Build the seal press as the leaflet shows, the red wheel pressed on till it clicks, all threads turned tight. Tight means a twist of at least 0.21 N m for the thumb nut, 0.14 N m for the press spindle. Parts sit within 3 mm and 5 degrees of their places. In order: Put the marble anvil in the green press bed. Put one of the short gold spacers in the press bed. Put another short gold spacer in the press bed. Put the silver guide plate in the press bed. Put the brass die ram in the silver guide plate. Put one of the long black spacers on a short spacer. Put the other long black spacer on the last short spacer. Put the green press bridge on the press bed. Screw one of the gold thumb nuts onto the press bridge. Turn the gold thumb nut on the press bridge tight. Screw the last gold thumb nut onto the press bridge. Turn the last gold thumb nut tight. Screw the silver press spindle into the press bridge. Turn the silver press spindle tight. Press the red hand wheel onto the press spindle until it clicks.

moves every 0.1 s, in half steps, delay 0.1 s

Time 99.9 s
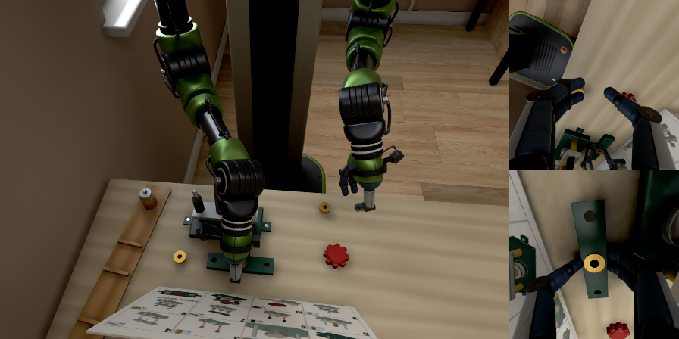C553 R489695329500600500510500599030t500477645i512524646m488524646e457636426 L554677360500600500528500404027t500523645i512478646m488478647e569631460

R500438500499500498500
R501404502
R498380511
R494376534
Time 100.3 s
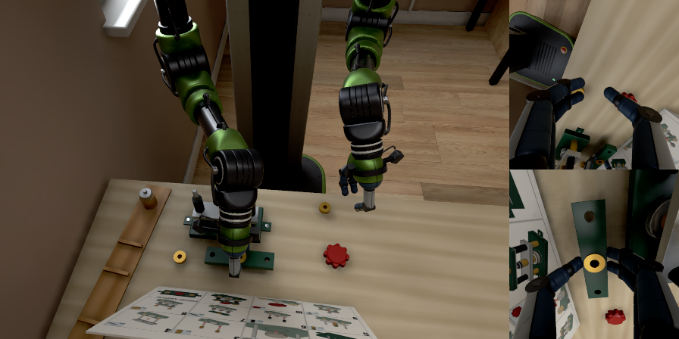C553 R489685329500600500511500599030t500477645i512524646m488524646e457636426 L554677360500600500528500404027t500523645i512478646m488478647e569631460

R489384562501500502500
R483398586
R479404598503500501500
R475410604
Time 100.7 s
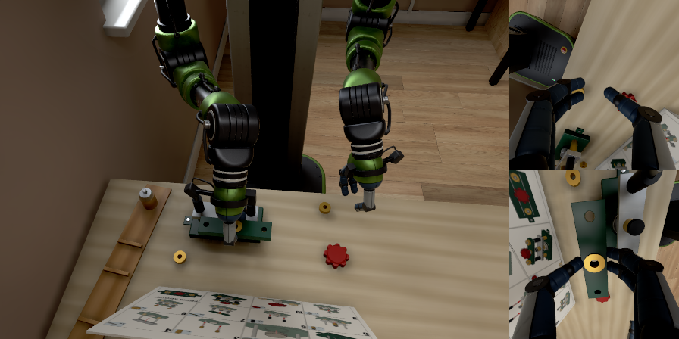C553 R487666339500600499511501599030t500477645i512524646m488524646e456636431 L554677360500600500528500404027t500523645i512478646m488478647e569631460

R475418604
R476440599504500499500
R477466590
R483504562
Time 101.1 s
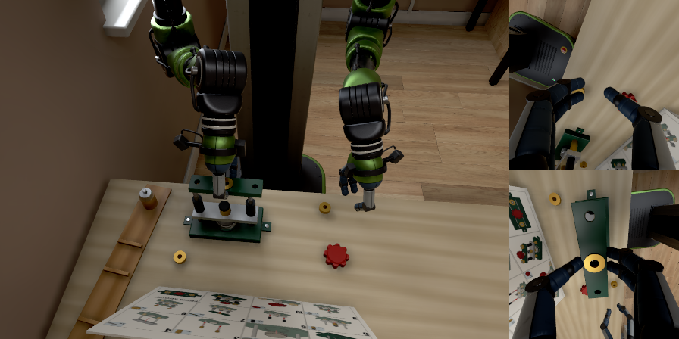C553 R482653356500600500510500599030t500477645i512524646m488524646e451637441 L554677360500600500528500404027t500523645i512478646m488478647e569631460

R491530533503498501500
R498532511
hold
R501504502
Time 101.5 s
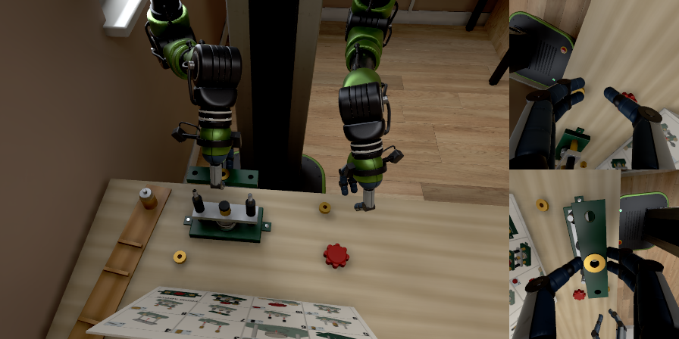C553 R480657362500600502510498600030t500477645i512524646m488524646e447637449 L554677360500600500528500404027t500523645i512478646m488478647e569631460

hold
hold
R497498486
R496500472
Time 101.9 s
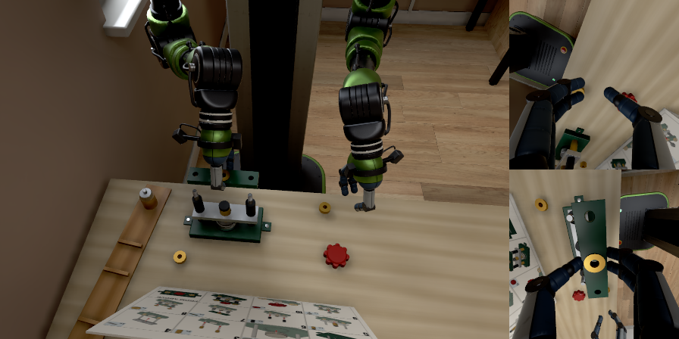C553 R480658362500600502510498600030t500477645i512524646m488524646e447636449 L554677360500600500528500404027t500523645i512478646m488478647e569631460

R496502461499500498500
R495504465
R498504477
R498504490500500500500
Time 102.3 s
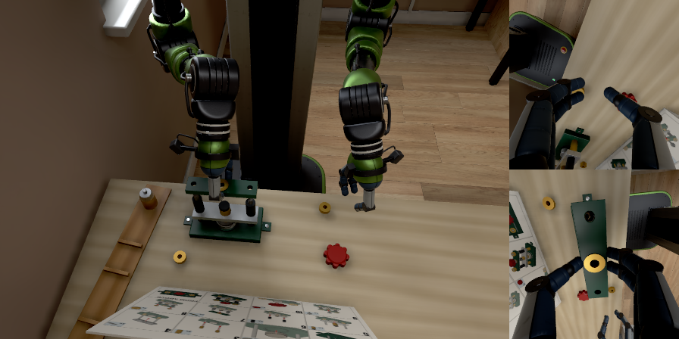C553 R480659356501600502510498600030t500477645i512524646m488524647e449637445 L554677360500600500528500404027t500523645i512478646m488478647e569631460

R500504500i500479492m500478492
R499506503
R499508503
R499508503
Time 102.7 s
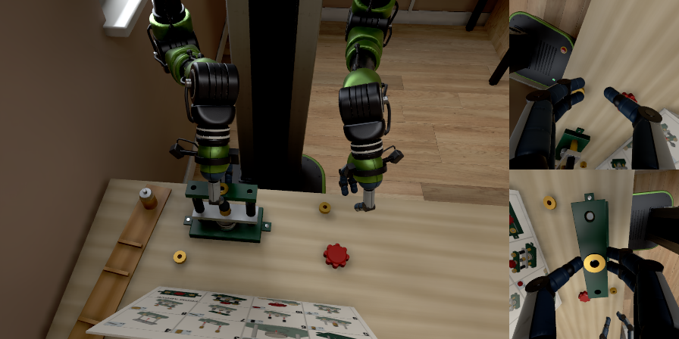C553 R480660355501600502510498600030t500477645i512524646m488524646e450637444 L554677360500600500528500404027t500523645i512478646m488478647e569631460

hold
hold
hold
R501512502
R501526502
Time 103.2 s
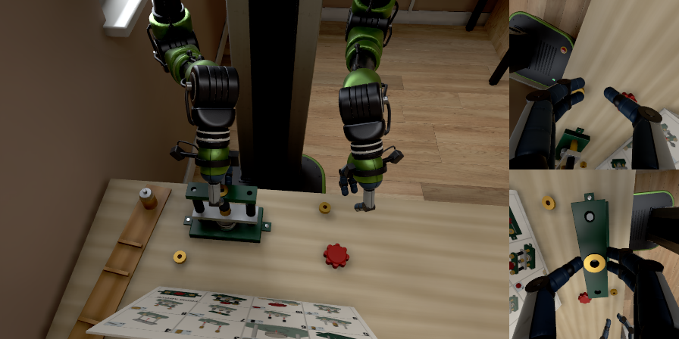C553 R480662355501600502510498600030t500477645i512524646m488524646e449637445 L554677360500600500528500404027t500523645i512478646m488478647e569631460

R501526502
hold
hold
hold
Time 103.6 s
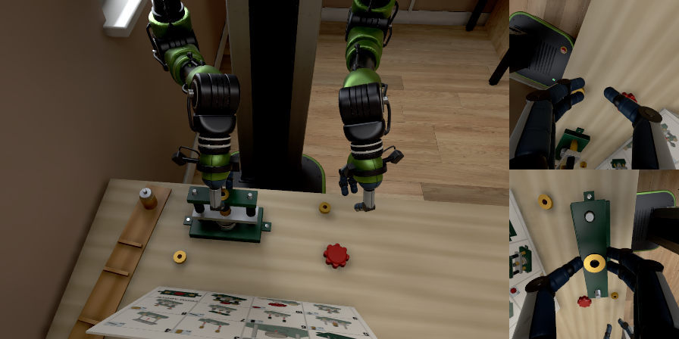C553 R480666355501600502510498600030t500477645i512524646m488524646e449637446 L554677360500600500528500404027t500523645i512478646m488478647e569631460

R499506503
R499514503
R499514503
R501506502
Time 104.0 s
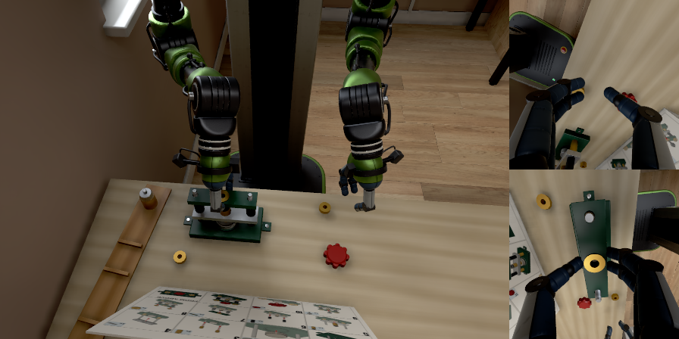C553 R480668355501600502510498600030t500477645i512524646m488524646e448637447 L554677360500600500528500404027t500523645i512478646m488478647e569631460

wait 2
R499502503t500513496i500489497m500489497
Rt500501500i500500501m500500501
R499498503t500499500i500501500m500501500
R499494503t500497500i500503500m500503500
R495474498500502500500t500497499i500503499m500503499
R488454490500504500500t500496500i500504500m500504500
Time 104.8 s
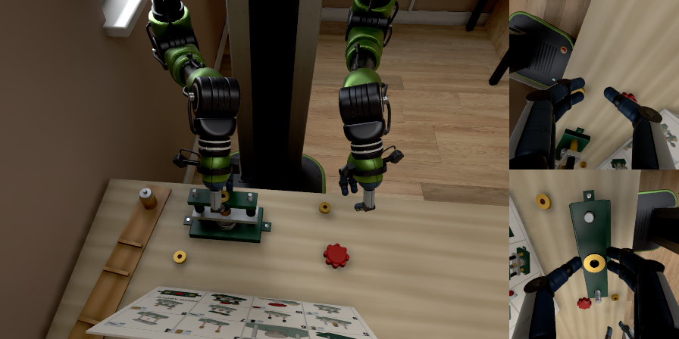C553 R480668355501600502510498600035t500474645i512526647m488526647e448637447 L554677360500600500528500404027t500523645i512478646m488478647e569631460

R459452466498512501500t500496500
R432466445498520501500t500497501
R410492427498526501500
R406516422498528501500
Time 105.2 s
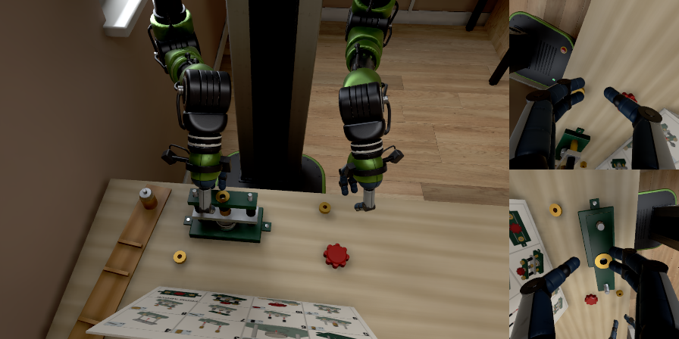C553 R474661350501600501515498599042t500470645i512529647m488529647e451637442 L554677360500600500528500404027t500523645i512478646m488478647e569631460

R413546428499526503500
R425572439499522503500
R442598456499516503500
R461610470496512501500
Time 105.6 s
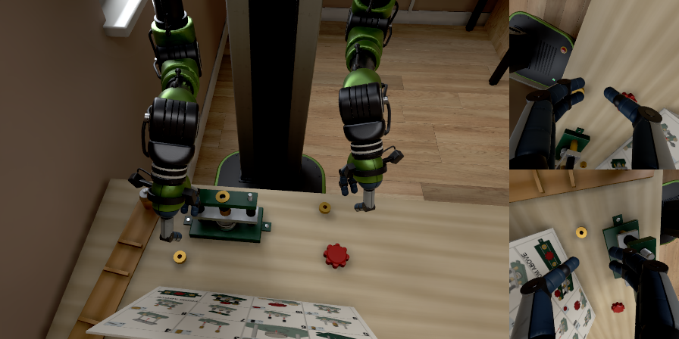C553 R459667337501600501530498595043t500469645i512529647m488529647e452637435 L554677360500600500528500404027t500523645i512478646m488478647e569631460

R477610485
R489596493
R496572500
R498546501
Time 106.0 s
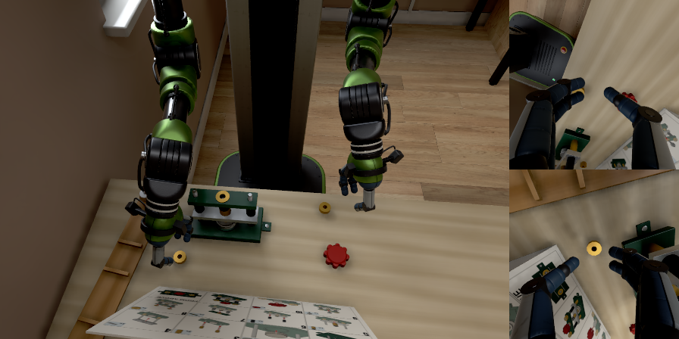C553 R454685333500600500535500593043t500469645i512529647m488529647e452637434 L554677360500600500528500404027t500523645i512478646m488478647e569631460

R501522502
R501508502
hold
hold
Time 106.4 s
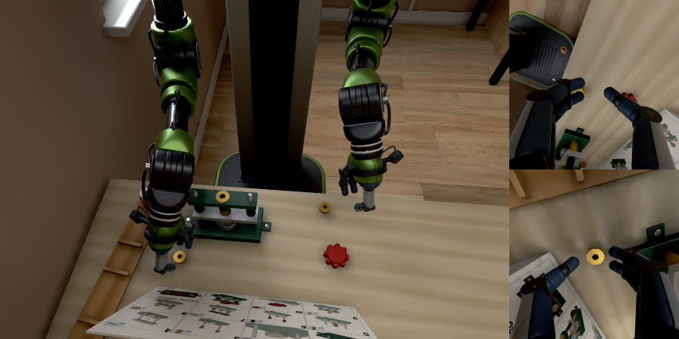C553 R454691332500600500535500594043t500469645i512529647m488529647e452637435 L554677360500600500528500404027t500523645i512478646m488478647e569631460

hold
R501504502
R501510502
R499516503
R499516503
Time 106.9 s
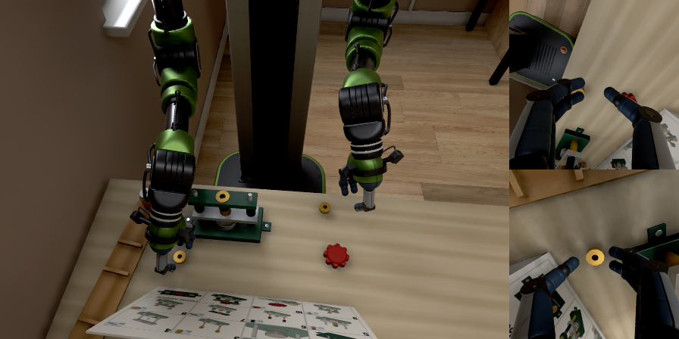C553 R454692332500600500535500594043t500469645i512529647m488529647e452637435 L554677360500600500528500404027t500523645i512478646m488478647e569631460

R499512503
hold
hold
hold
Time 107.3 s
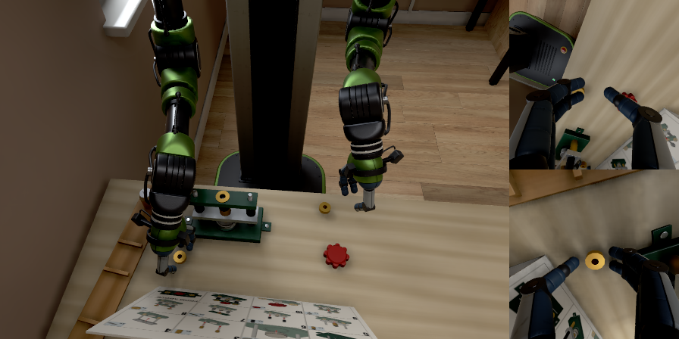C553 R454695333500600500535500593043t500469645i512529647m488529647e452637435 L554677360500600500528500404027t500523645i512478646m488478647e569631460

R500500500t500504500i500495500m500495500
R500502500t500505500
Rt500505500i500495500m500494500
Rt500505500i500495500m500494500
Rt500505500i500495500m500494500
